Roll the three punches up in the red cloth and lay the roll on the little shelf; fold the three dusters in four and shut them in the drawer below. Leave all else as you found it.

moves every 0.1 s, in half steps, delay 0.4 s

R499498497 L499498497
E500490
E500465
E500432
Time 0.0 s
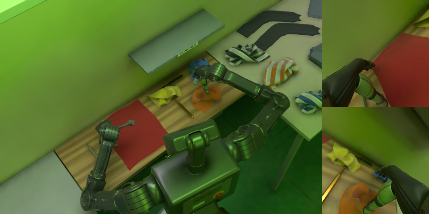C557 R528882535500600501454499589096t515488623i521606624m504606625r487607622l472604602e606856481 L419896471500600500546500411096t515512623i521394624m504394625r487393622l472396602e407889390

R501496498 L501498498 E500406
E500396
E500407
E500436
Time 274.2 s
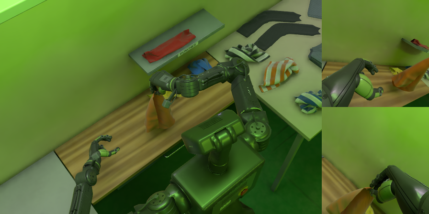C557 R475822483472593524429463560000t515532624i523547624m506545625r490543556l478541551e560819500 L428860440568550553561501421046t515483624i523423625m507423625r490460566l478461560e412826320

R498500503490512497500 L518506501501488498500
R500498504491512495500e489484499 L518506501503490499500e500504500
R500498504493512496500e492476498 L519506504503488499500e502516501
R497498505491514495500e490470497 L521506503503484499500e506532497
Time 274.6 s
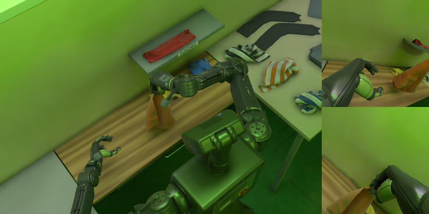C557 R475822484475594522432467565000t515532624i523547624m506545625r490543556l478541551e557818500 L430861440566549557565500424046t515483624i523423625m507423625r490460566l478461560e412825320

R497500505488518493500e486470497 L523510504504480497500
R496500507486520492500e483462493 L525512505504478497500
R497500510484522491500e490460494 L527512506504476497500
R497500510484524491500e486462492 L528514504504474497500
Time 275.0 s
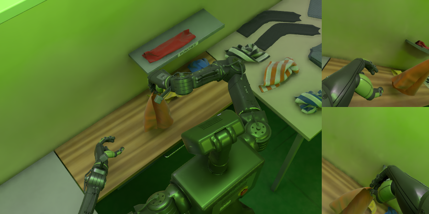C557 R474823484480596518437473573000t515532624i523547624m506545625r490543556l478541551e555814499 L433863441561548563572501430046t515483624i523423625m507423625r490460566l478461560e413829320

R497500510484524491500e484466491 L529512505505476498500
R495500509483522493500e487464490 L529514505505476498500
R495500509483522493500e487466490 L529514505503476499500
R497500510484524491500e485468489 L531514506503476499500
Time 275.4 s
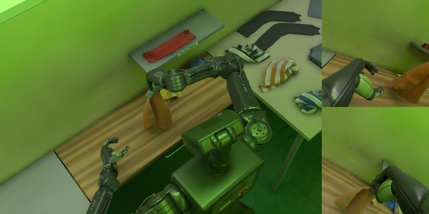C557 R473823486488599510448486584000t515532624i523547624m506545625r490543556l478541551e552806498 L438866443550545574582501443046t515483624i523423625m507423625r490460566l478461560e415840321

R497500510484524491500e485468487 L533516507504476497500
R497500510484524491500e485470487 L531516506504476497500
R497500510484522491500e485472487 L531516506504476497500
R498500508486520492500e487470486 L529514505504478497500
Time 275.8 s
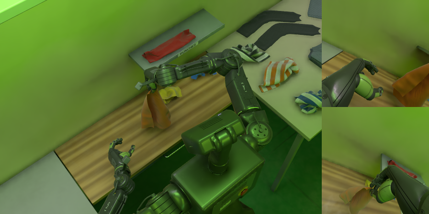C557 R471824487495600499463499593000t515532624i523547624m506545625r490543556l478541551e549798496 L443869444537542583591502459046t515483624i523423625m507423625r490460566l478461560e420854325

R498500508488520493500e487474486 L527514506503480499500
R499500506489516496500e491476488 L522508506503484499500
R500500504490512497500 L517506503503488499500
R501498503495508497500 L511502501500492500500
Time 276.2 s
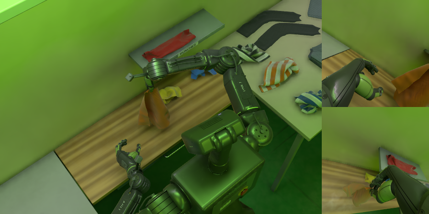C557 R470824489501599487480513597000t515532624i523547624m506545625r490543556l478541551e546792493 L448873446522539589597501476046t515483624i523423625m507423625r490460566l478461560e429870332

L507500499500496500500
L503498499
hold
hold
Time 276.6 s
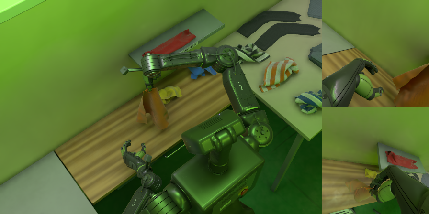C557 R470825490502598479491521597000t515532624i523547624m506545625r490543556l478541551e544789491 L452875447512537592599500487046t515483624i523423625m507423625r490460566l478461560e435877336

hold
hold
hold
L502500501
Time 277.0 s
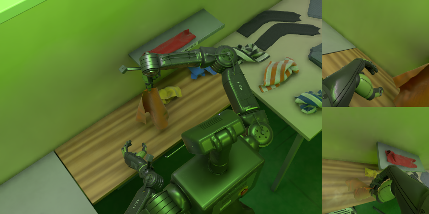C557 R470825490503598479492521597000t515532624i523547624m506545625r490543556l478541551e544789491 L452875447511537592599500488046t515483624i523423625m507423625r490460566l478461560e436878336

hold
hold
hold
hold
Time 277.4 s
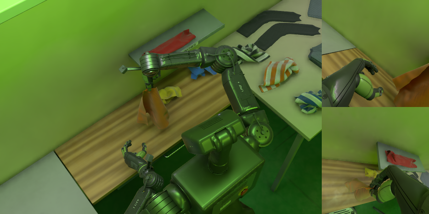C557 R470825490502598479492521597000t515532624i523547624m506545625r490543556l478541551e544789491 L452875447511537592599500488046t515483624i523423625m507423625r490460566l478461560e436878336

hold
hold
hold
hold
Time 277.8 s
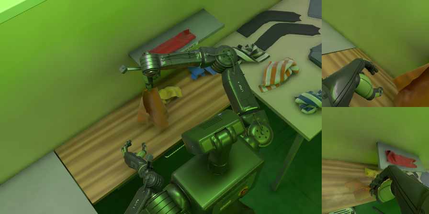C557 R470825490502598479492521597000t515532624i523547624m506545625r490543556l478541551e544789491 L452875447511537592599500488046t515483624i523423625m507423625r490460566l478461560e436878336

hold
hold
hold
L504498500
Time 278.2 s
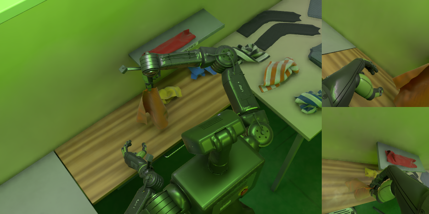C557 R470825490502598479492521597000t515532624i523547624m506545625r490543556l478541551e544789491 L452875447512537592599500488046t515483624i523423625m507423625r490460566l478461560e436878336

L516498509500496500500
L528498520500490500500
L540498531502484501500e555548565
L544500536502480501500e565548576
L543500538500478500500e570542579
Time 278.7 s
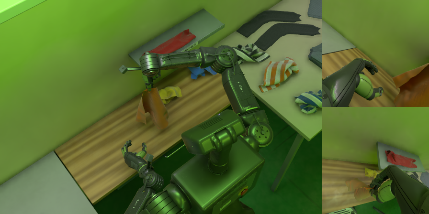C557 R470825490502598479492521597000t515532624i523547624m506545625r490543556l478541551e544789491 L452875447511537592599500488046t515483624i523423625m507423625r490460566l478461560e437879338

L538500538500478500500e571532574
L534502537502480501500e566524567
L528502536502480501500e559516563
L522504538503480499500e552508559
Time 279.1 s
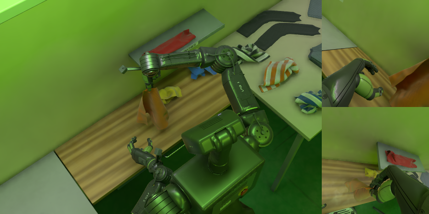C557 R470825490502598479492521597000t515532624i523547624m506545625r490543556l478541551e544789491 L460876454500537593600500500046t515483624i523423625m507423625r490460566l478461560e450889353

L514502540503482499500
L503504543502484501500
L492504546502486501500
L485504542
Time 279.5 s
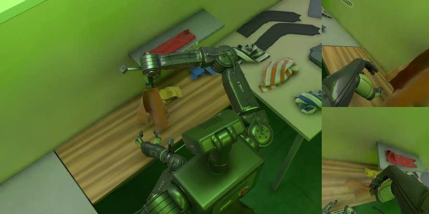C557 R470825490502598479492521597000t515532624i523547624m506545625r490543556l478541551e544789491 L465876462485536592599501516046t515483624i523423625m507423625r490460566l478461560e463893366

L484502532
L484500521
L487500515e489494515
hold
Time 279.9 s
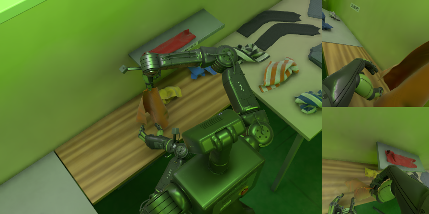C557 R470825490502598479492521597000t515532624i523547624m506545625r490543556l478541551e544789491 L465878472474534590596501527046t515483624i523423625m507423625r490460566l478461560e469892376

L497498501
hold
hold
hold
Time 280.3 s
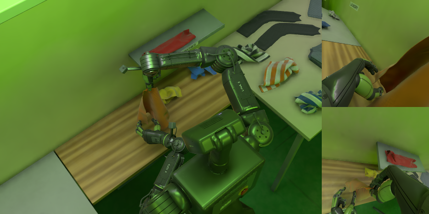C557 R470825490502598479492521597000t515532624i523547624m506545625r490543556l478541551e544789491 L462878477475534590596501527046t515483624i523423625m507423625r490460566l478461560e468891379

hold
L500498496
hold
hold
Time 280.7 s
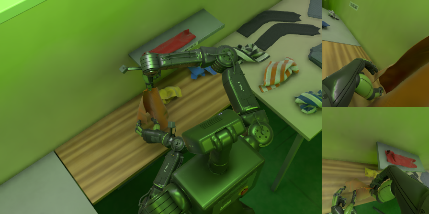C557 R470825490502598479492521597000t515532624i523547624m506545625r490543556l478541551e544789491 L462878478475534590596501527046t515483624i523423625m507423625r490460566l478461560e467891379

hold
L498498499t500494500i500505500m500505500
L497498501
L497496501i500505500m500505500
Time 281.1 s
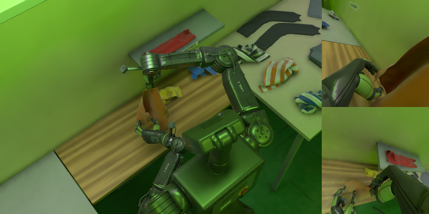C557 R470825490502598479492521597000t515532624i523547624m506545625r490543556l478541551e544789491 L462878477475534590596501527046t515483624i523423625m507423625r490460566l478461560e467891379

L497496501t500496500i500505500m500505500
L497496501t500497500i500505500m500505500
L497498501t500497500i500505500m500505500
Lt500497500i500505500m500505500
Lt500496500i500505500m500505500
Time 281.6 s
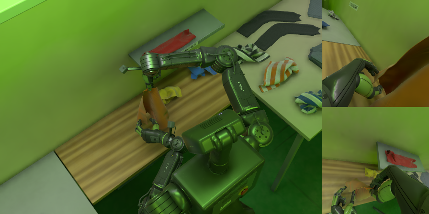C557 R470825490502598479492521597000t515532624i523547624m506545625r490543556l478541551e544789491 L461878478475534590596501527033t515477624i523429626m507429625r490460566l478461560e467891379

Lt500496500i500506500m500505500
Lt500496500i500506500m500505500
Lt500496500i500506500m500505500
Lt500496500i500506500m500505500
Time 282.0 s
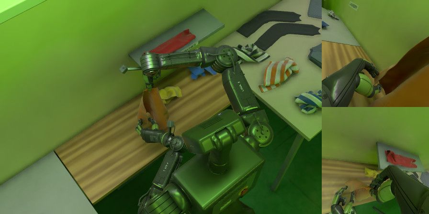C557 R470825490502598479492521597000t515532624i523547624m506545625r490543556l478541551e544789491 L461878478475534590596501527023t515473624i523436626m507436625r490460566l478461560e467891379

Lt500496500i500506500m500505500
Lt500496500i500506500m500505500
Lt500496500i500506499m500505500
Lt499495500i500507499m500505500
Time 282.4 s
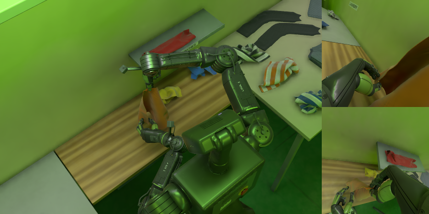C557 R470825490502598479492521597000t515532624i523547624m506545625r490543556l478541551e544789491 L461878478475534590596501527011t515469624i524443626m507442625r490460566l478461560e467891379

Lt499495500m500505500
Lt500495500m500506500
Lt500493499
Lt500493500
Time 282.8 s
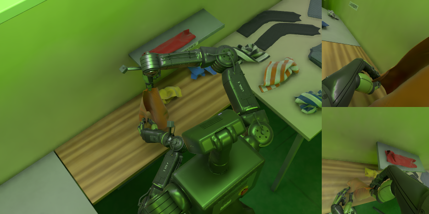C557 R470825490502598479492521597000t515532624i523547624m506545625r490543556l478541551e544789491 L461878478475534590596501527000t515464624i524450625m507448626r490460566l478461560e467891379

Lt501491497i498503499m499505497r500500499l500500499
Lt501485495i498506498m498508495r500500497l501500497
Lt502481493i497509497m498510494
Lr500500497l501499497
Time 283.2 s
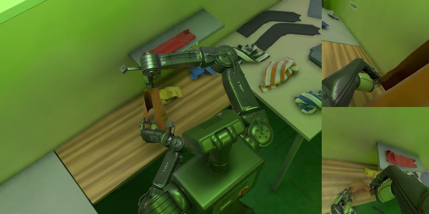C557 R470825490502598479492521597000t515532624i523547624m506545625r490543556l478541551e544789491 L461878478475534590596501527000t515463626i525451625m507450627r490460566l478461560e467891379

Lr500500497l501500498
Ll500500498
Lr500500497l500500498
Ll500500498
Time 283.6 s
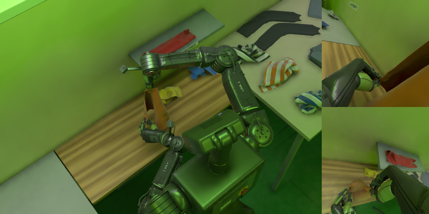C557 R470825490502598479492521597000t515532624i523547624m506545625r490543556l478541551e544789491 L461878478475534590596501527000t514462625i524452625m506451626r490460563l479460557e467891379

Lr500499497l500499498
Ll500499498
Lr500499498l500499498
Lr500499498
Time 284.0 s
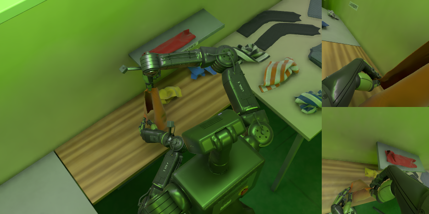C557 R470825490502598479492521597000t515532624i523547624m506545625r490543556l478541551e544789491 L461878478475534590596501527000t514462625i524452625m506451626r490460560l479460554e467891379

Ll500499499
Lr499499499
Lr499498499
hold
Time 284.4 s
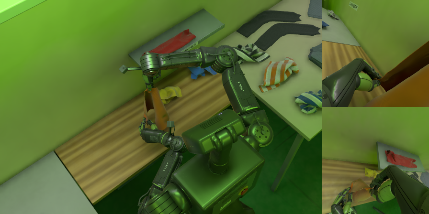C557 R470825490502598479492521597000t515532624i523547624m506545625r490543556l478541551e544789491 L461878478475534590596501527000t514462625i524452625m506451626r490459557l478459552e467891379

hold
hold
hold
hold
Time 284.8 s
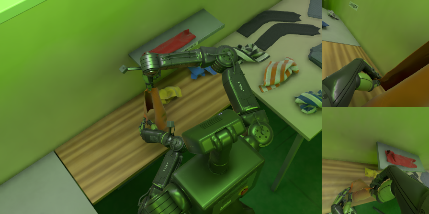C557 R470825490502598479492521597000t515532624i523547624m506545625r490543556l478541551e544789491 L461878478475534590596501527000t514462625i524452625m506451626r490457556l478458551e467891379

hold
hold
hold
hold
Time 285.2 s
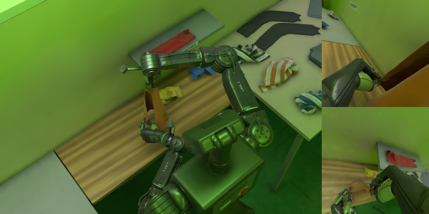C557 R470825490502598479492521597000t515532624i523547624m506545625r490543556l478541551e544789491 L461878478475534590596501527000t514462625i524452625m506451626r490457556l478458551e467891379

hold
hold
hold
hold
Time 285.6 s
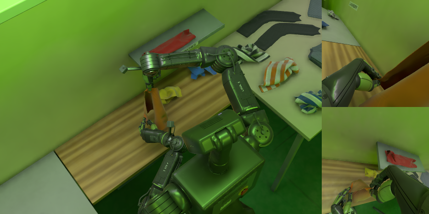C557 R470825490502598479492521597000t515532624i523547624m506545625r490543556l478541551e544789491 L461878478475534590596501527000t514462625i524452625m506451626r490457556l478458551e467891379

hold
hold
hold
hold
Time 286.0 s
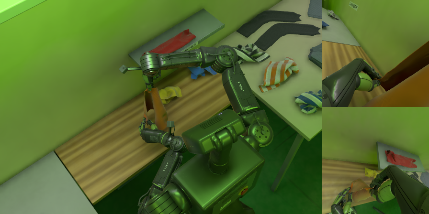C557 R470825490502598479492521597000t515532624i523547624m506545625r490543556l478541551e544789491 L461878478475534590596501527000t514462625i524452625m506451626r490457556l478458551e467891379

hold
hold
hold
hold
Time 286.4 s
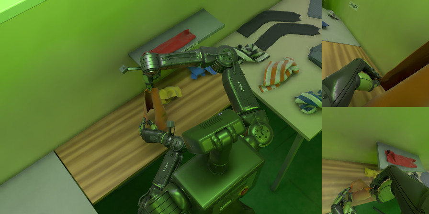C557 R470825490502598479492521597000t515532624i523547624m506545625r490543556l478541551e544789491 L461878478475534590596501527000t514462625i524452625m506451626r490457556l478458551e467891379

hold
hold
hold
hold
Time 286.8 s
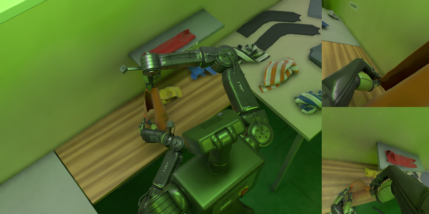C557 R470825490502598479492521597000t515532624i523547624m506545625r490543556l478541551e544789491 L461878478475534590596501527000t514462625i524452625m506451626r490457556l478458551e467891379

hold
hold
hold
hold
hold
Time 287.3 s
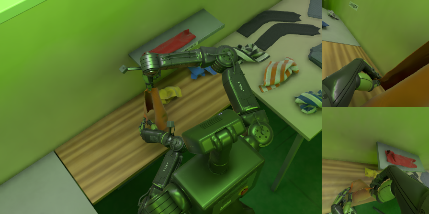C557 R470825490502598479492521597000t515532624i523547624m506545625r490543556l478541551e544789491 L461878478475534590596501527000t514462625i524452625m506451626r490457556l478458551e467891379

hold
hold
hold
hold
